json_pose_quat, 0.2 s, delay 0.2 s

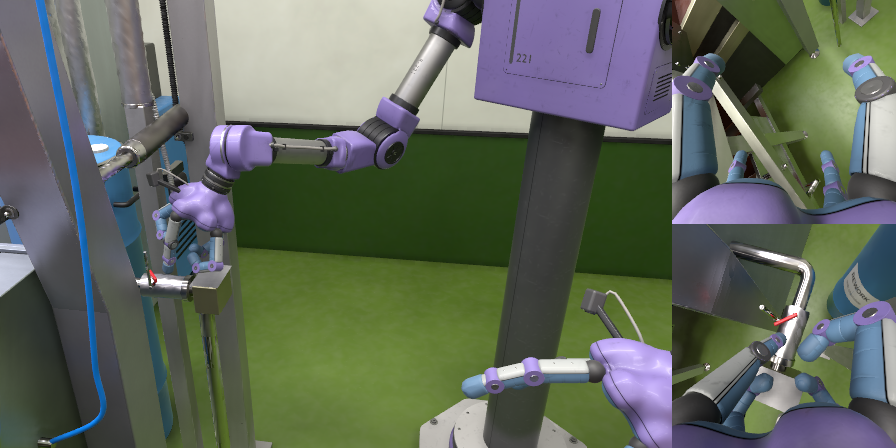R 733 -421 844, 49 -20 -85, -87 -21 -45, 23, tips 0 -8 183, 34 0 132, 0 35 132, -34 0 132. L 680 330 897, 45 -58 -68, -78 -62 1, 195, tips 0 110 179, 110 0 179, 0 -110 179, -110 0 179. Camera 1165 511 1413, -62 -65 -44, -73 69 0
{"right": {"position": [0.733, -0.421, 0.844], "rotation": [0.085, -0.733, 0.621, -0.265], "gripper": 0.023, "thumb": [0.000, -0.008, 0.183], "index": [0.034, 0.000, 0.132], "middle": [0.000, 0.035, 0.132], "ring": [-0.034, 0.000, 0.132]}, "left": {"position": [0.680, 0.330, 0.897], "rotation": [0.177, 0.827, -0.396, 0.359], "gripper": 0.195, "thumb": [0.000, 0.110, 0.179], "index": [0.110, 0.000, 0.179], "middle": [0.000, -0.110, 0.179], "ring": [-0.110, 0.000, 0.179]}}

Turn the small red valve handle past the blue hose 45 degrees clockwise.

{"right": {"position": [0.667, -0.372, 0.894], "rotation": [0.096, -0.724, 0.613, -0.302], "gripper": 0.015, "thumb": [0.000, 0.000, 0.179], "index": [0.035, 0.000, 0.132], "middle": [0.000, 0.034, 0.132]}}
